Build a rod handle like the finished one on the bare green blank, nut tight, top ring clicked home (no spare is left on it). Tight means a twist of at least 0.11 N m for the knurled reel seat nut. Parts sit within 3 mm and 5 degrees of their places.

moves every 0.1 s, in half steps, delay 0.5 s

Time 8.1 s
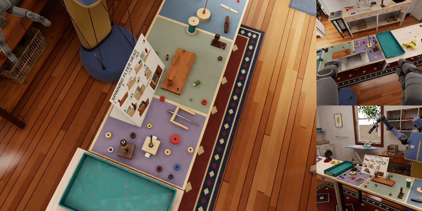C569 R390707392559574467439515422152t500408677i515590678m485590678e263698478

R515524479506504495500e503530473
R518526477506504495500e506530471
R521528475505504494500e506534471
R526530474507504493500e508536467
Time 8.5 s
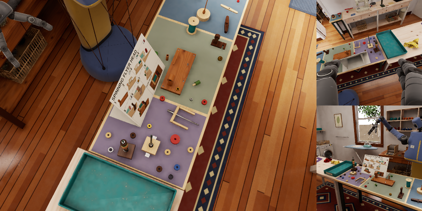C569 R392711388561572468438519424152t500408677i515590678m485590678e264702473

R527532473507506493500e510536466
R532536472508506494500e512538462
R535538473508506494500e515540459
R539538472508504494500e517542458
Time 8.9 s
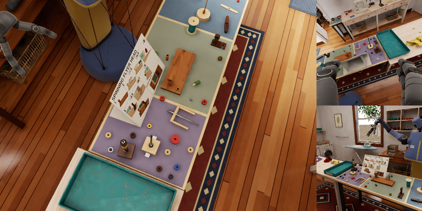C569 R395717383563571470437525427152t500408677i515590678m485590678e265709467

R543540471510504493500e520538459
R549540472510506493500e524538455
R553542474508506494500e526542454
R558544475508506494500e532540452
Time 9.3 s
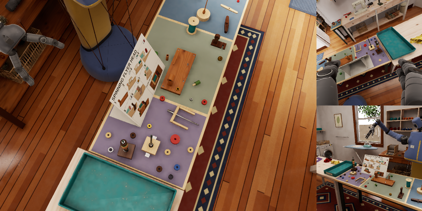C569 R402725376566570472435533431152t500408677i515590678m485590678e269717458

R561544476509506496500e535532453
R566544479509506496500e538530453
R572544483509504496500e540528454
R575542485509504496500e542530452
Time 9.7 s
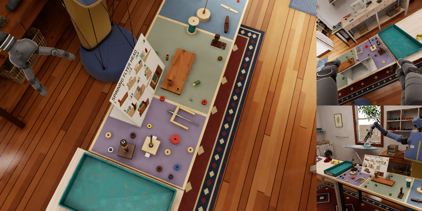C569 R414736369569568475435542437152t500408677i515590678m485590678e275725447

R581542486509506496500e549524452
R583540489508506497500e551524451
R586540492509504499500
R591536496507504500500
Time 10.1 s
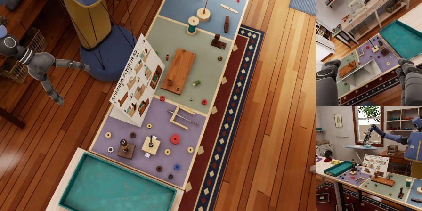C569 R427745364570568478434548442152t500408677i515590678m485590678e284733435

R592538500507506500500
R592536505506506501500
R591536510507504503500
R591534516508502504500
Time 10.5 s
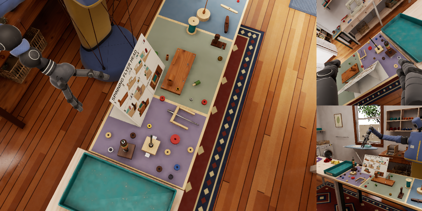C569 R445755361570568481434554448152t500408677i515590678m485590678e297738423

R588534523508502504500
R587534528507504507500
R583530529507504510500
R581528530507502510500
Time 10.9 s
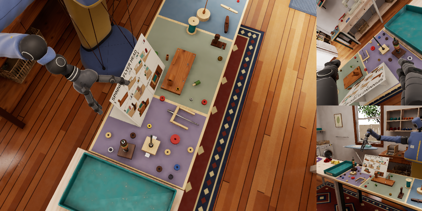C569 R468765362569571483431556454152t500408677i515590678m485590678e313742412

R577524531504502509500
R572522532503504510500
R569518531501504512500
R565518529501506512500
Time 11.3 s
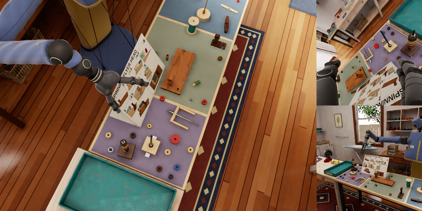C569 R485772366565575486427555459152t500408677i515590678m485590678e332745403

R562514527498506511500
R558510525495506511500
R551508523495506511500
R547508520494506512500
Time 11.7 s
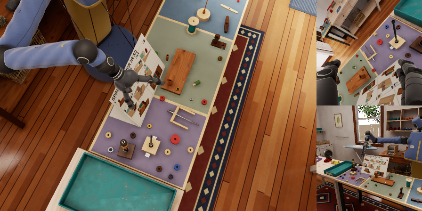C569 R502779373558581487422550463152t500408677i515590678m485590678e352748396

R543502518493506510500
R538500515493508510500
R533496511491508511500e526364506
R526494506488508511500e507264527
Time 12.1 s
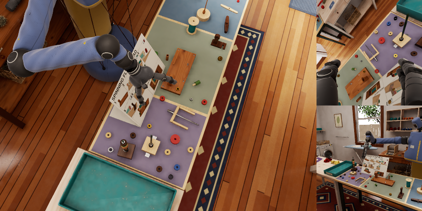C569 R513782377551584483417543465152t500408677i515590678m485590678e370747393

R520492498485510513500e518242542
R510494483481512518500e536264546
R492496461476514522500e542292548
R471494442472514525500e542320548
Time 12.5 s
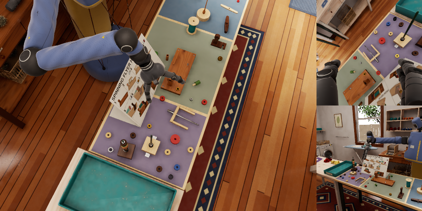C569 R522783380543587476412535467152t500408677i515590678m485590678e382737393

R452490431471514528500e540352545
R444486429471512528500e535390539
R448482441476508525500e530430528
R458486456481506518500e523458518
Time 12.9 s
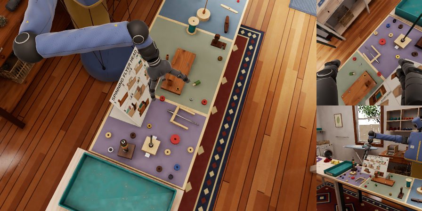C569 R526784380537588469409526467152t500408677i515590678m485590678e387712396

R462484461485506516500e522466516
R463482465485506516500e521472515
R465478469486504515500e519472516
R469476471487504512500e518474514
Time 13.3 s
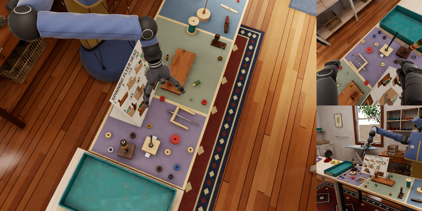C569 R516782367520586453405507470152t500408677i515590678m485590678e393689404

R470476475487504512500e517478513
R471478477488504511500e515480511
R475480479491504509500e513484511
R480478482493504507500e511488509
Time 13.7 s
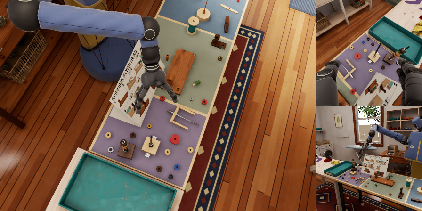C569 R508779358510582444404493474152t500408677i515590678m485590678e396681408

R481482487493504507500e512492506
R484484492494502505500e508494504
R488488494495502504500
R492490496497502502500
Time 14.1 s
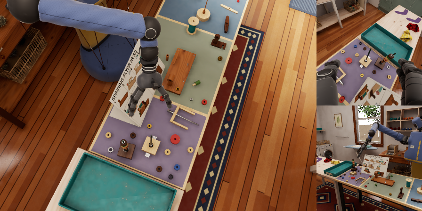C569 R501774351501577437404483478152t500408677i515590678m485590678e397675411

R497492500
R500494503498500501500
hold
hold
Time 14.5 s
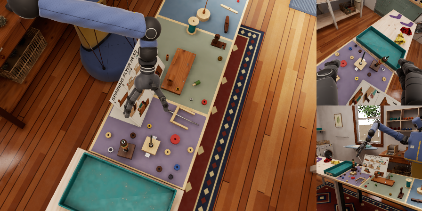C569 R498772348498575434404479480152t500408677i515590678m485590678e398673413

hold
hold
R499494506
R500492507
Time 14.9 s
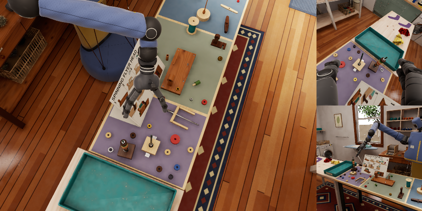C569 R498771348497574433404478480152t500408677i515590678m485590678e399673413

hold
hold
hold
hold
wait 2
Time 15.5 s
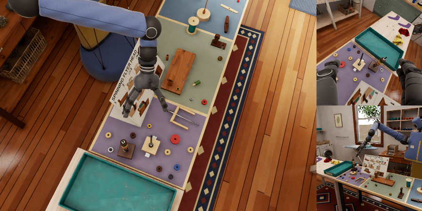C569 R498771348497574433404478480152t500408677i515590678m485590678e399672413

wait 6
R499496491503504498500t500508500i500492500m500492500
R500496476506512495500t500512500i500488500m500488500
R497498458510518493500t500511500i500489500m500489500
R493500446513524491500t500509499i500490499m500490499
R482506441515526489500t500507500i500489500m500489500
R473512445513524488500t500506500i500489500m500489500e504528485
R469514461513526488500t500506500i500488500m500488500
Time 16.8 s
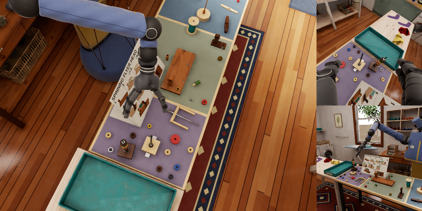C569 R498770345495576435403480484144t500416677i515582679m485582679e400673412

R470512475513528488500t500507500i500489500m500489500
R470514482515528489500t500507500i500489500m500489500
R463522483516528488500t500508500i500488500m500488500
R454528481515528487500t500509500i500488500m500488500
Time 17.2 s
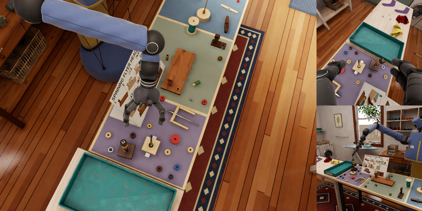C569 R494773333490583445401488500120t500426677i515569678m485569678e401678410

R445530478516530488500t500509500i500488495m500488495
R442532481516530488500t500509499i500488488m500488488
R444534481516528488500t500509500i500487483m500487483
R444532481516528488500t500509499i500489487m500489487
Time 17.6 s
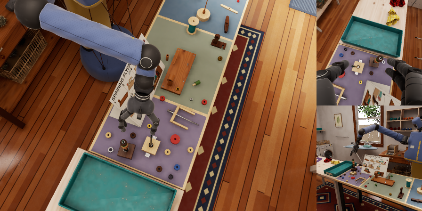C569 R486778327487591460403497523094t500436677i515553678m485553678e400683407

R446532480516528488500t500512491i500490493m500490493e482536486
R447534481516530488500t500512487i500497498m500497498
R449536485516530488500t500512485i500496500m500496500
R453538487516528488500t500511490
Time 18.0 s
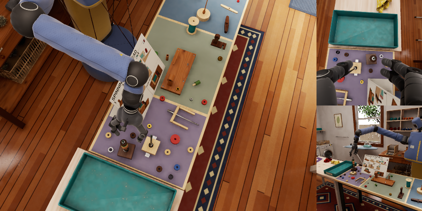C569 R475786323488595472409501542069t500446677i515537667m485537667e394691403

R457538489515528487500t500509495i500498500m500498500
R461540491513526488500t500501502
R465546493513522491500t500496503i500497499m500497499
R466564497508514494500t500499499i500499500m500499500
